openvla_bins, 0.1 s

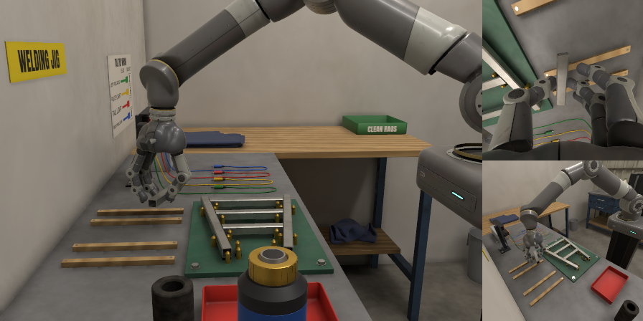R -192 75 1061, -6 96 26, -96 -13 27, 15, tips 0 -22 176, 30 33 178, 0 16 179, -30 34 178. Base. Camera 417, 0 -97 -25

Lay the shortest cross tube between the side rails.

139 130 119 128 142 132 0 128 128 128 128 128 128 128 128 128 128 128 128 128 128 128
